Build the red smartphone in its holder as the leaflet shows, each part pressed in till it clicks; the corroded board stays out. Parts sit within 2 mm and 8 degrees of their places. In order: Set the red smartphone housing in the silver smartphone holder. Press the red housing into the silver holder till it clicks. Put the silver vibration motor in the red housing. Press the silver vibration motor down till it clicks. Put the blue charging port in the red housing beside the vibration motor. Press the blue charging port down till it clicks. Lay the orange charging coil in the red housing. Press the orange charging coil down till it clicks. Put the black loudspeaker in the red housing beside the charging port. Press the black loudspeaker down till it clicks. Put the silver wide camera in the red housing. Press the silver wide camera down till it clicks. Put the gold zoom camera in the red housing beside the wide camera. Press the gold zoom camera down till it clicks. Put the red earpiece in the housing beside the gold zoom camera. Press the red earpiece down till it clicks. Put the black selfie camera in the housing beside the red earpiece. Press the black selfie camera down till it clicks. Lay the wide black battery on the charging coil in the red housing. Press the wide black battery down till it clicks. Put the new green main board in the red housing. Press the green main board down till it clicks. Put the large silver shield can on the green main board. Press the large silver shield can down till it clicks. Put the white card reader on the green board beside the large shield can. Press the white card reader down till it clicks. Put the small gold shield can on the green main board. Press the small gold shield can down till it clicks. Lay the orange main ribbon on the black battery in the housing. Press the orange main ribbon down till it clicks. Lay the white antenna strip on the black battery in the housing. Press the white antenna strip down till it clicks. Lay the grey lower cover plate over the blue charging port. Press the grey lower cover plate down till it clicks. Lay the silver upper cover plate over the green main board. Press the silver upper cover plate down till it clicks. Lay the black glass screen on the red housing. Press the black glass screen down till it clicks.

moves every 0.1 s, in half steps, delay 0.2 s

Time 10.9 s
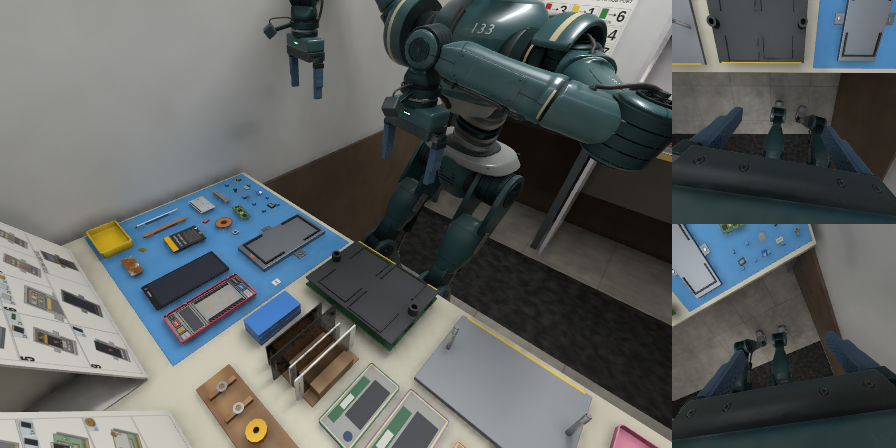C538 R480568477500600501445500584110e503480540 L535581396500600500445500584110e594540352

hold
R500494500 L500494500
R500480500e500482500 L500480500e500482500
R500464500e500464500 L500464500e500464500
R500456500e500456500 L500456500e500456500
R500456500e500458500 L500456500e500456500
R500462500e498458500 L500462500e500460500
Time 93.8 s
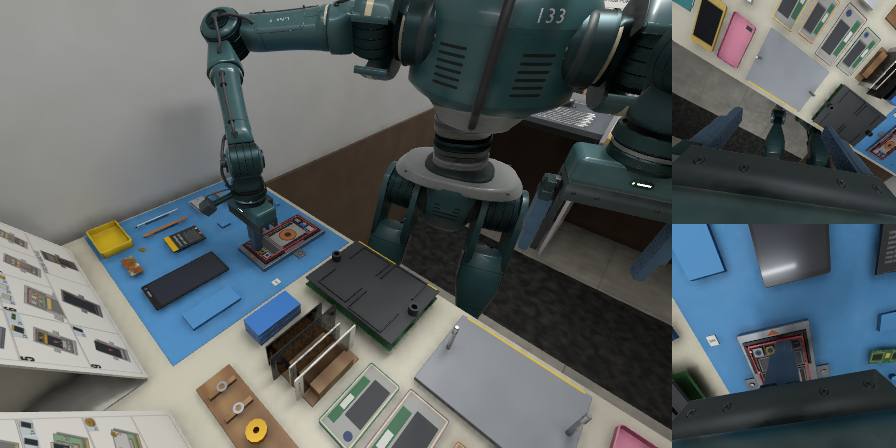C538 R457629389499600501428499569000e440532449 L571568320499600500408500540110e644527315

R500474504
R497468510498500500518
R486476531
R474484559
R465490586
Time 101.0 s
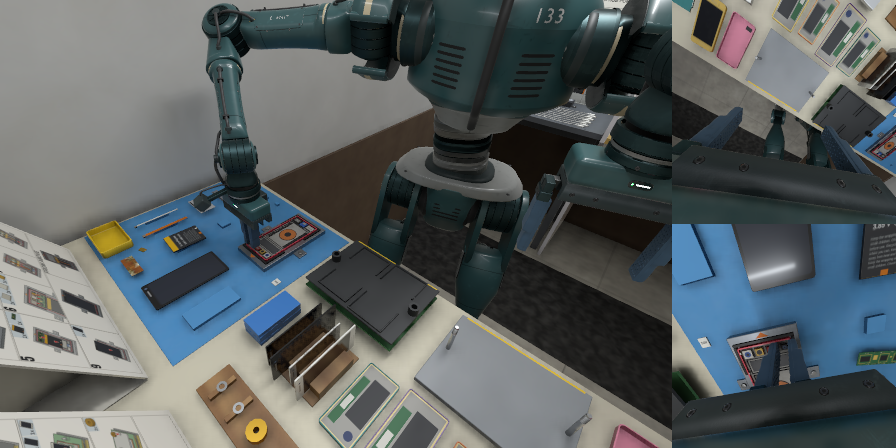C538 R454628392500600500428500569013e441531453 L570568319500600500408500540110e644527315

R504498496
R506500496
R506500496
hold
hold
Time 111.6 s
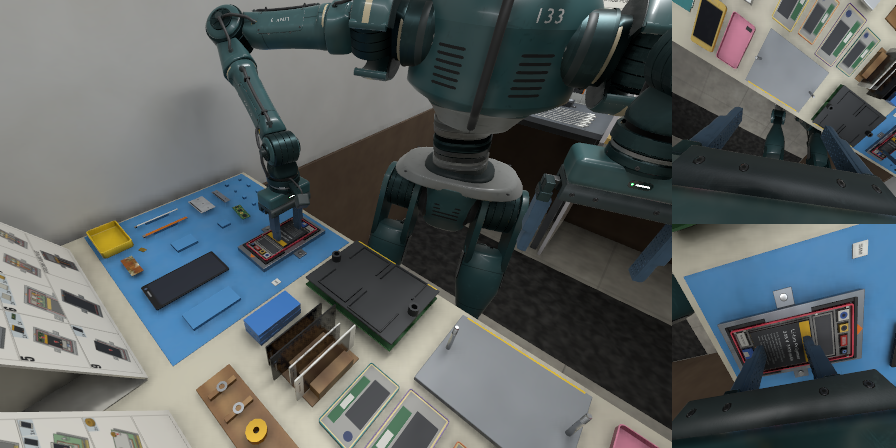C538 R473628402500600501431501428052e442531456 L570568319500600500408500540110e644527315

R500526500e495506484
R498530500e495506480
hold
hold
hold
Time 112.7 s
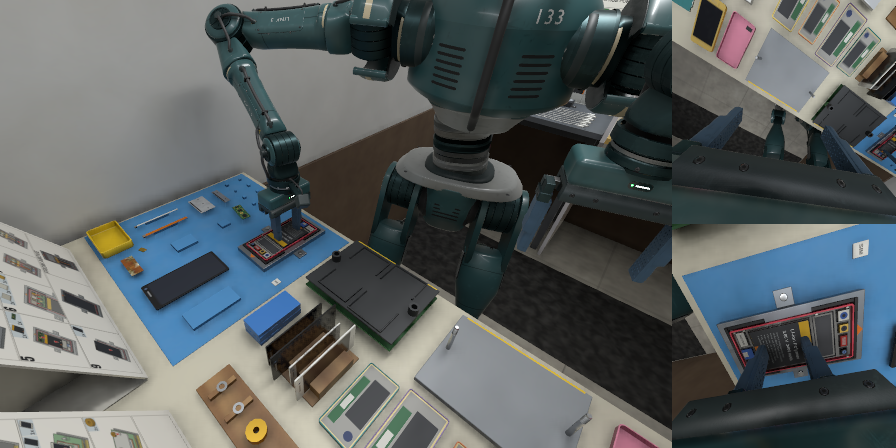C538 R473628402499600501431500428042e442531456 L570568319500600500408500540110e644527315

R450484537500508500500
R429490552500508500500
R416496561500508500500
R410500565500508500500e536480566
R414506563500508500500e533486552
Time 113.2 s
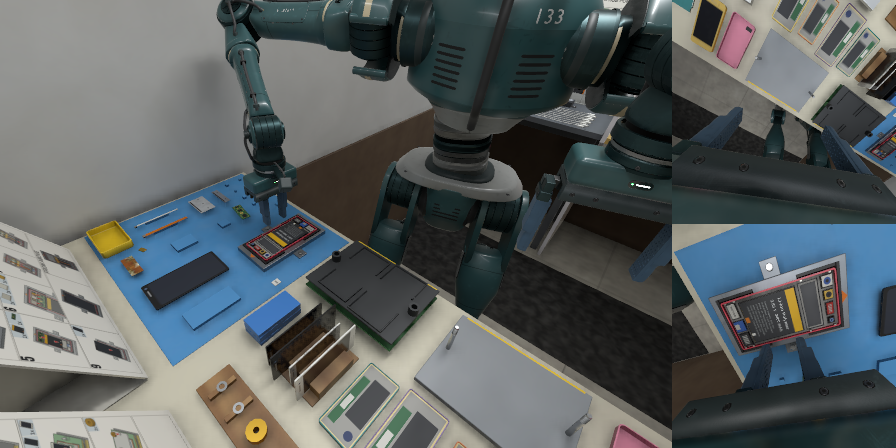C538 R463622409500600501427500432034e447526470 L570568319500600500408500540110e644527315

R427514554500508500500
R443520543500508500500
R464522526500508500500
R483520511
R494512504
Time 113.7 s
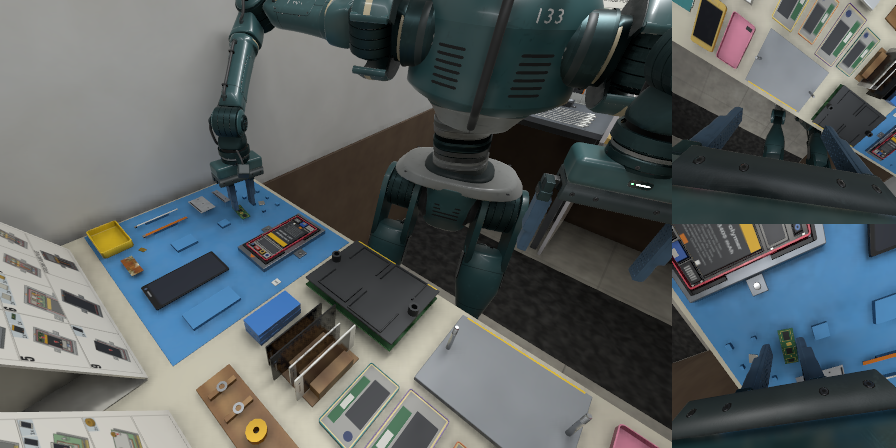C538 R442624424500600501422501438034e454522481 L570568319500600500408500540110e644527315

hold
hold
hold
R502512500
R502522500
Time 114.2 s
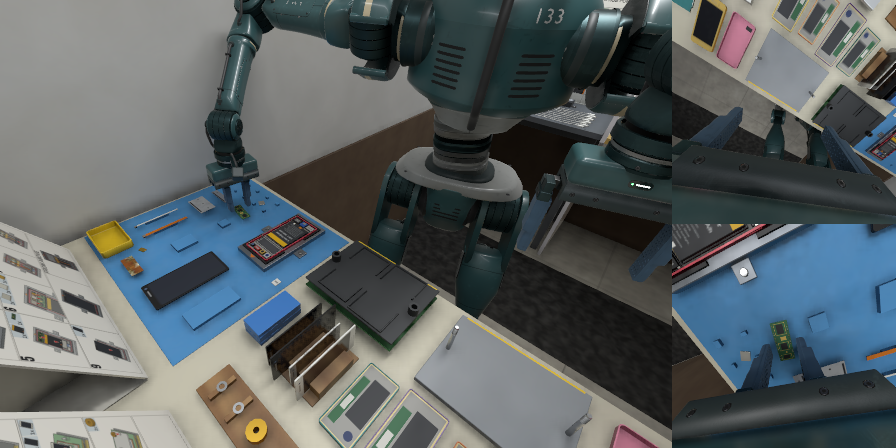C538 R439627426500600501421500439034e453522480 L570568319500600500408500540110e644527315

R500520498500502500500
R498512498
R500506500
hold
R500502500
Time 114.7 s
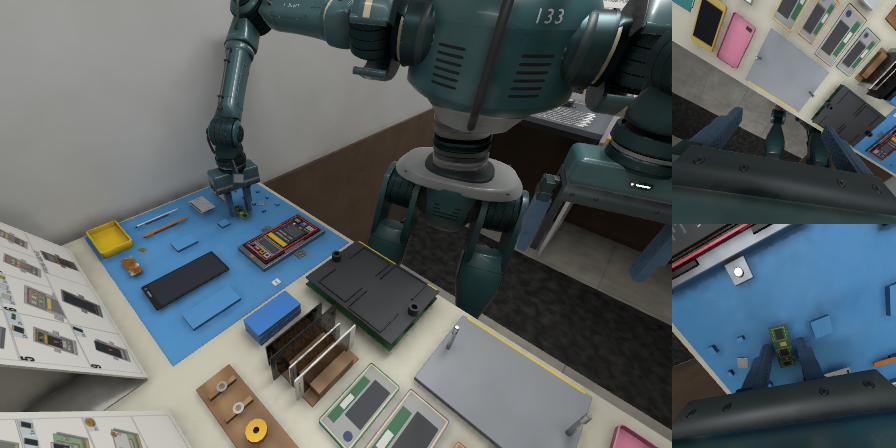C538 R439631426500600501420501440034e451523478 L570568319500600500408500540110e644527315

R500502500500500500497
hold
R500500500500500500497
hold
R500500500500500500497
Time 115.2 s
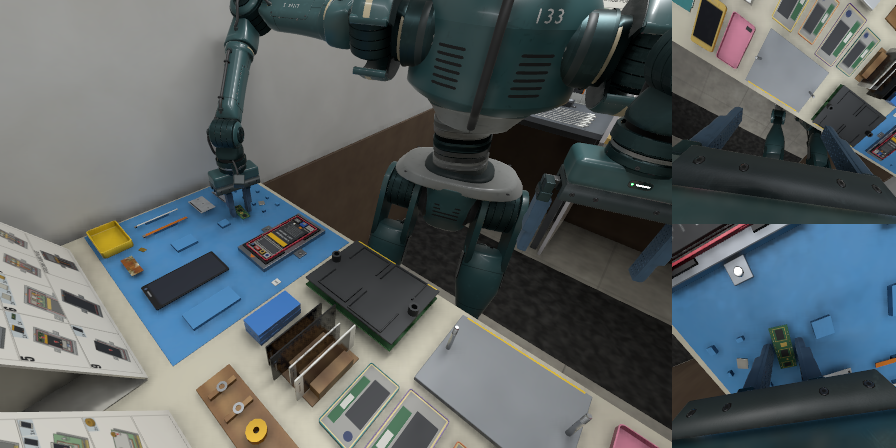C538 R440631426500600501420501440028e451523477 L570568319500600500408500540110e644527315

hold
R500500500500500500497
hold
R500500500500500500497
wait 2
R500486500500498500500
R502472496
R515464479500496500500
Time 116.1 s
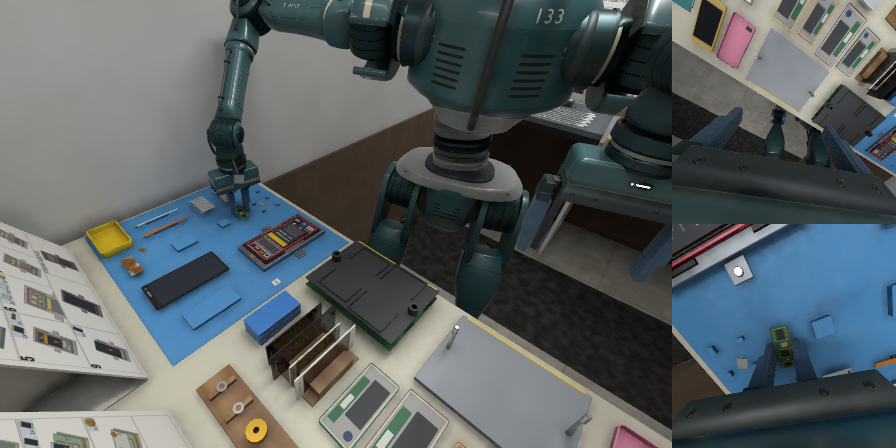C538 R440631426500600501420501440023e451523477 L570568319500600500408500540110e644527315

R529460456500492500500
R546470431500490500500
R560484409500490500500
R566496404500490500500
R566504404500490500500
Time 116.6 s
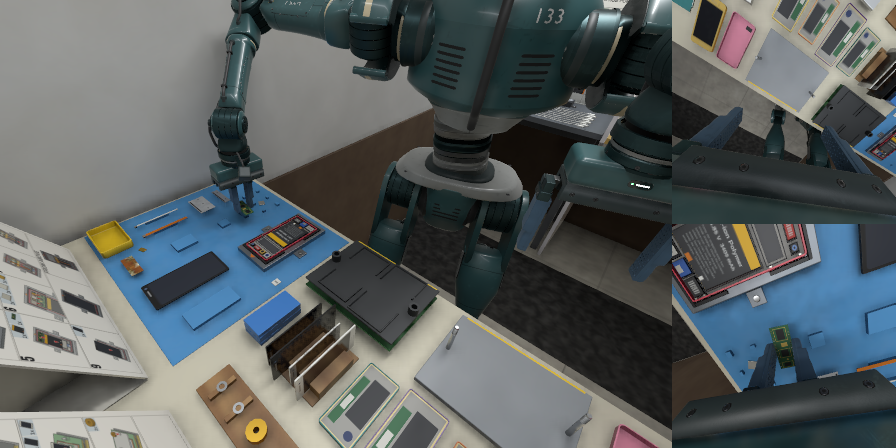C538 R446622417500600500424500435023e451523477 L570568319500600500408500540110e644527315

R557512417500492500500
R544520435500492500500
R526524462500492500500
R511522483e492504467
R502512496e497498486
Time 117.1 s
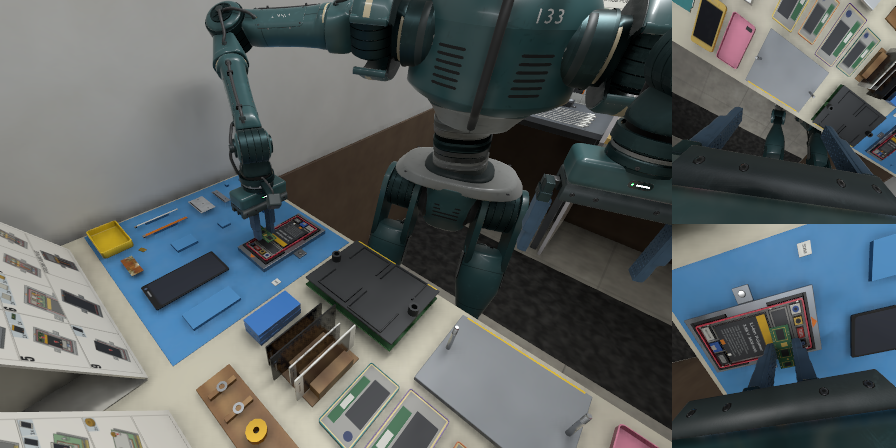C538 R461624394500600501430500429023e441531455 L570568319500600500408500540110e644527315

hold
hold
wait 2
R500502500
R500504502500498500500
R500504502
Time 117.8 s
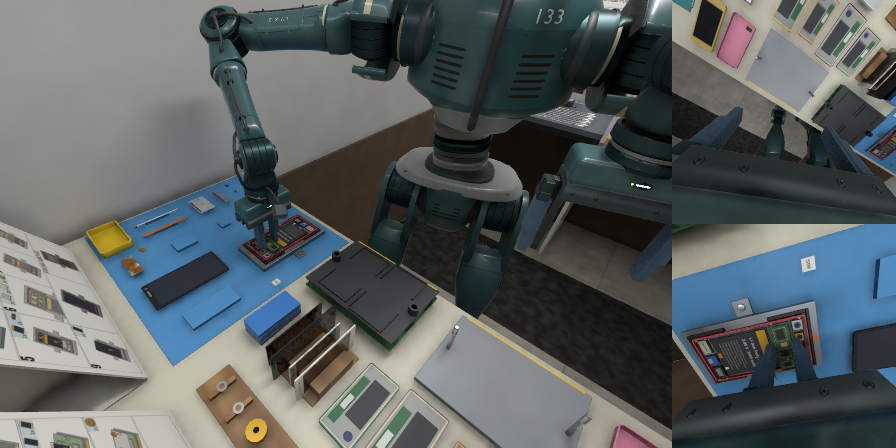C538 R463627391500600501431500428023e441531450 L570568319500600500408500540110e644527315

R500504500
hold
R500500500500500500505
hold
hold
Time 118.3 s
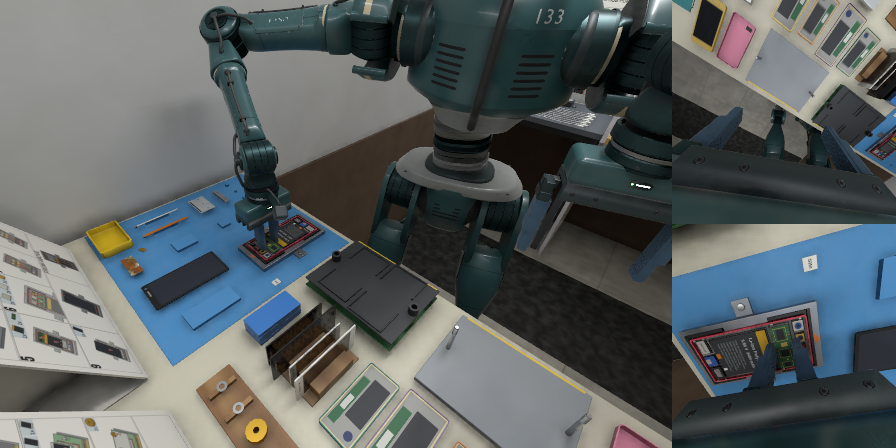C538 R463628392500600501432500427023e441532450 L570568319500600500408500540110e644527315

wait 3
R500498500
hold
R500498500
R500498500
R500498500500502500500
hold
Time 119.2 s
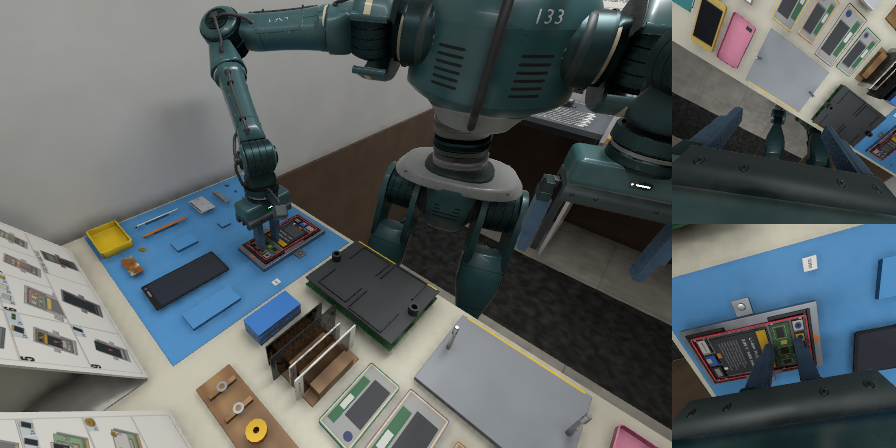C538 R463628392500600501432500427028e441531450 L570568319500600500408500540110e644527315

hold
R500500500500500500472
hold
hold
hold
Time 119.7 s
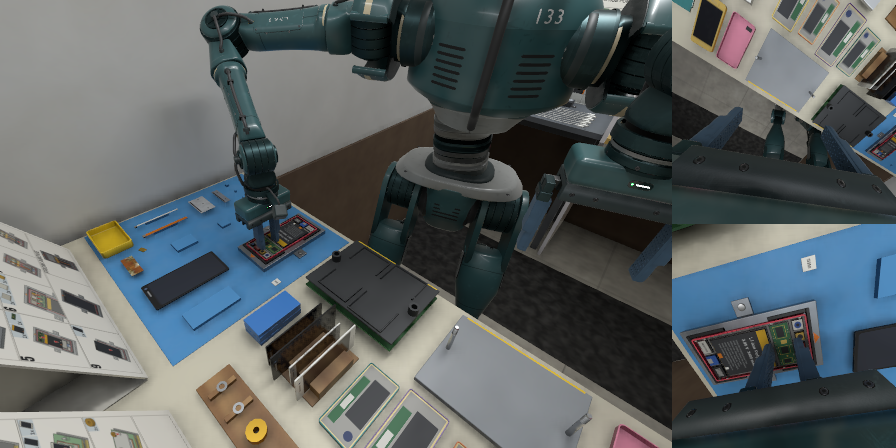C538 R463627392500600501431500428024e441531450 L570568319500600500408500540110e644527315

hold
hold
R500502500
R500504500
R500506500
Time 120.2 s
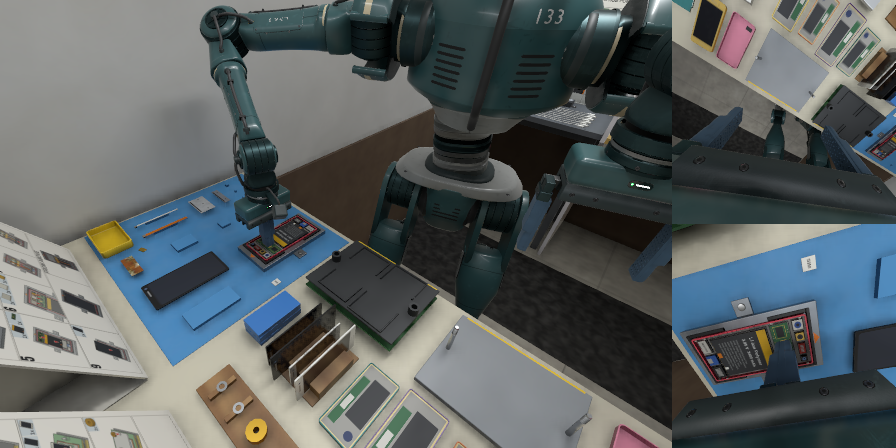C538 R463627392500600501431500428000e441531450 L570568319500600500408500540110e644527315

R500506500
R500508500
R500512500
R500520500
R500526500
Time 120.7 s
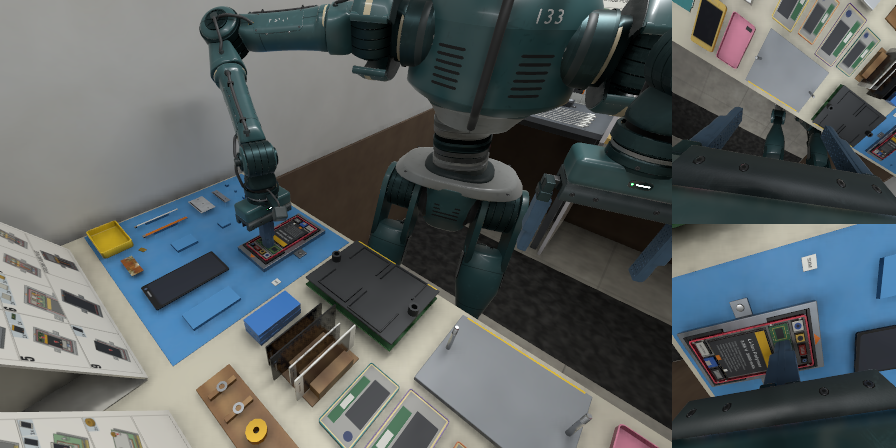C538 R463629392499600500431500428000e441532450 L570568319500600500408500540110e644527315

R500530500
R500532502
hold
hold
hold
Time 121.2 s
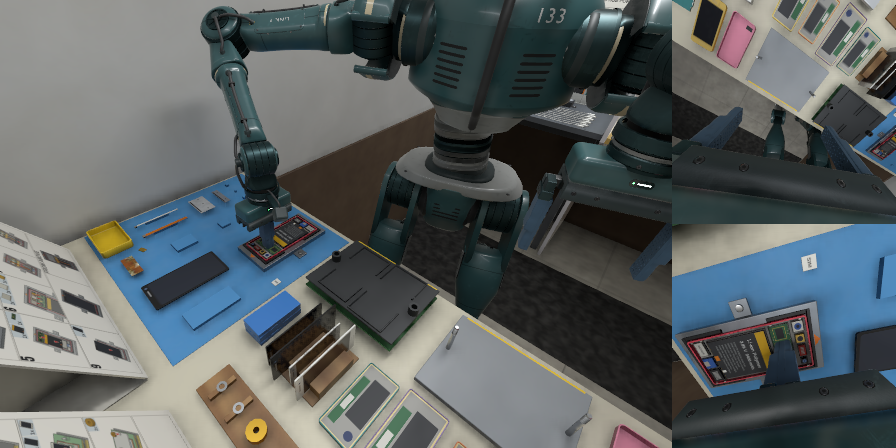C538 R463629392499600500431499428000e440532449 L571568320499600500408499540110e644527315

R500508500
R500486502
R502474502500506498500
R502472504500516500528
R495478522500542500500
R487484541500566500500
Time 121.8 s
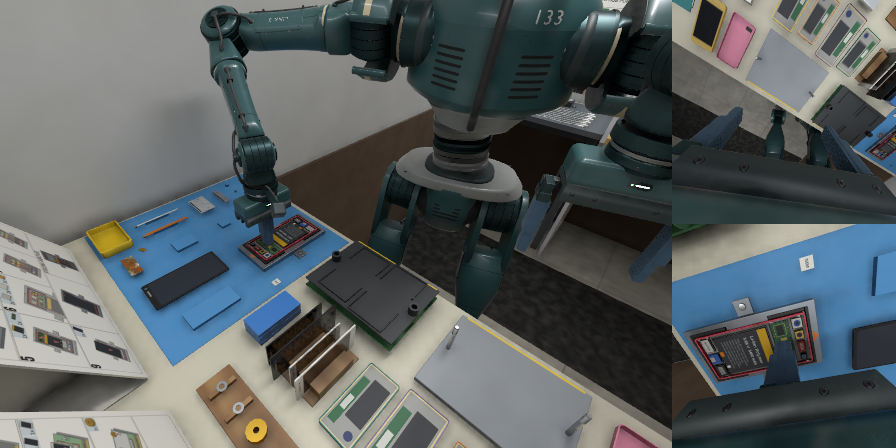C538 R463625392500600501429500430000e441531451 L570568319500600500408500540110e644527315

R482488563498578500500
R479492575500582500500
R479496579500580500500
R479500581500580500500
R479502583500580500500e543482575
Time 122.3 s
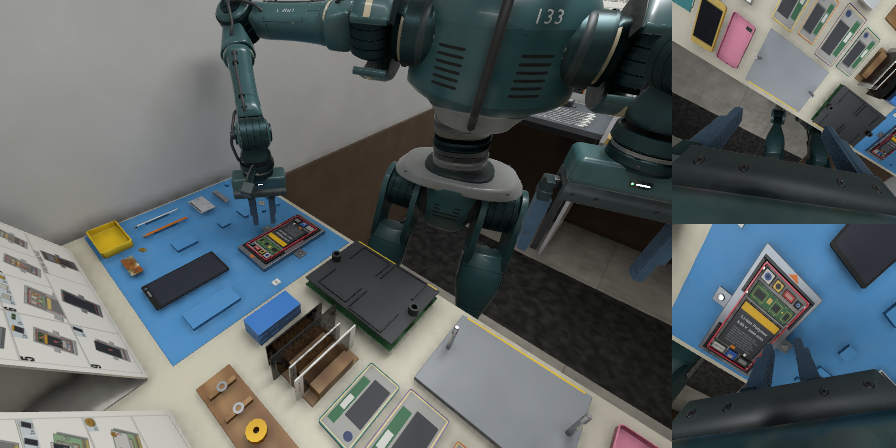C538 R459622407500600500401500488028e445527466 L570568319500600500408500540110e644527315

R479502583500580500500
R479504579500580500500
R479510579502580500500
R480516565502580500500e534492538
R487520551500578500500e526500528
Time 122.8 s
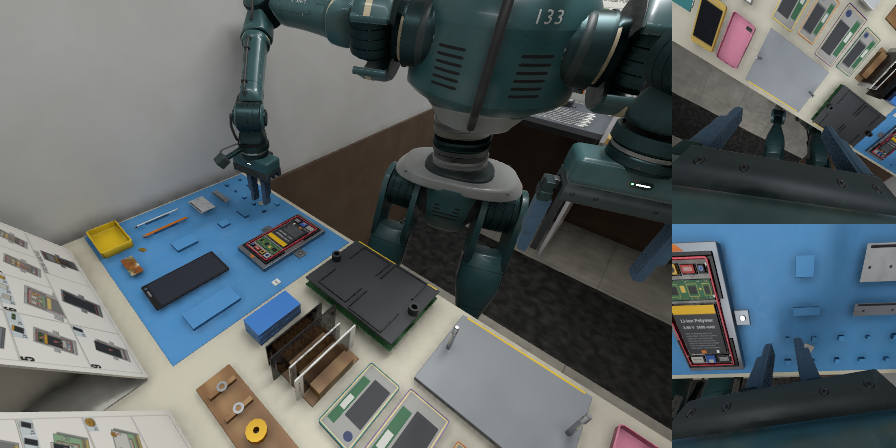C538 R453622429500600500420500560028e457520486 L570568319500600500408500540110e644527315

R492520530500562500500e513504515
R495518514500542500500
R498510504500522500500
hold
hold
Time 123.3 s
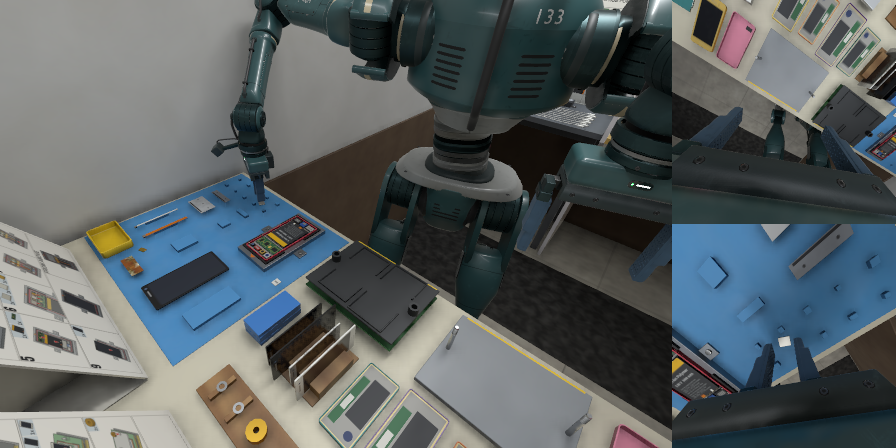C538 R450627439500600500464500593028e463520492 L570568319500600500408500540110e644527315

hold
R500516500
R500532500
R500528500e477500477
R500514500e481492479
R500506500e491496489
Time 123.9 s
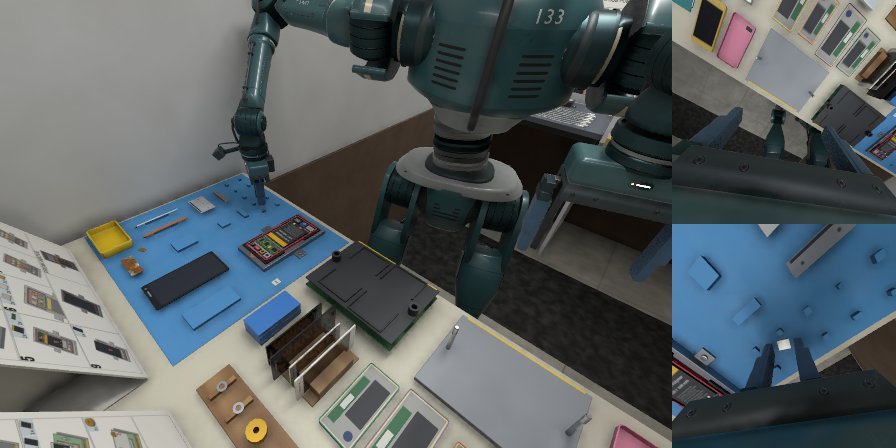C538 R450631439500600501465499594028e460521489 L570568319500600500408500540110e644527315

hold
R500502500
hold
R500502500500500500497
hold
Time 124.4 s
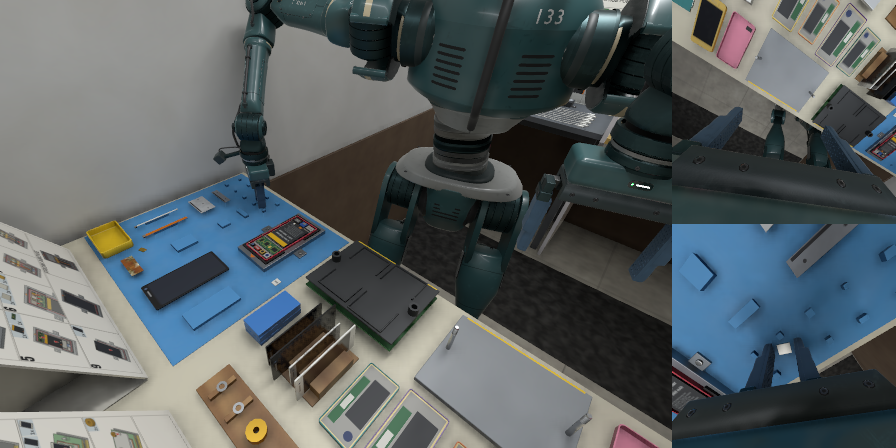C538 R450632439500600501465500594028e458520487 L570568319500600500408500540110e644527315

R500502500502500500497
hold
R500502500500500500497
hold
R500502502500500500497
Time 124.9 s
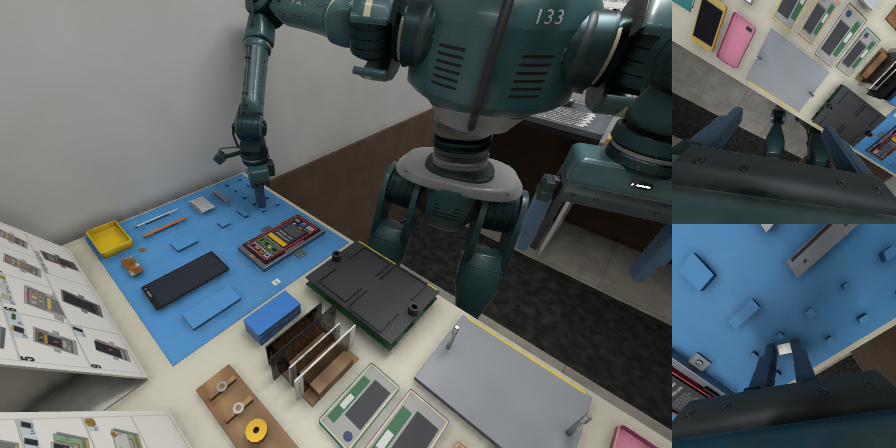C538 R450632439500600501465499594022e458520487 L570568319500600500408500540110e644527315

hold
R500502502500500500497
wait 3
R500490502502498500500
R500476498502496500500
R507460478500488500500
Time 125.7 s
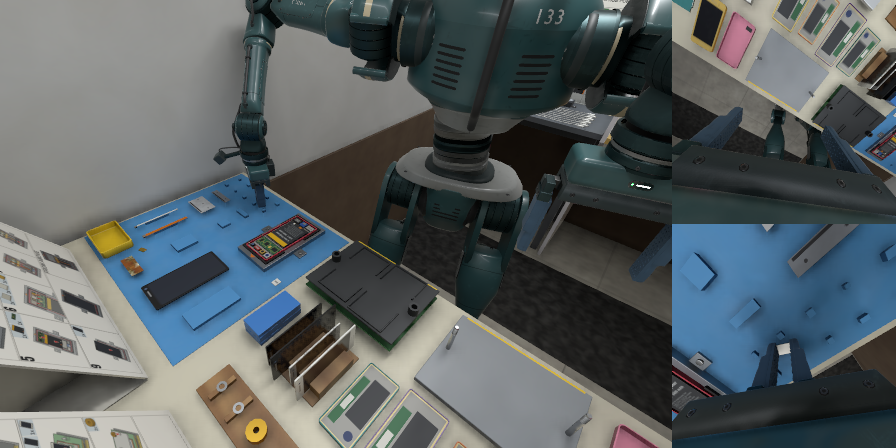C538 R450632439500600501465499594017e458520487 L570568319500600500408500540110e644527315

R515452457500482500500
R523462425500480500500
R530478400500478500500
R535492388500478500500
R535498386500480500500
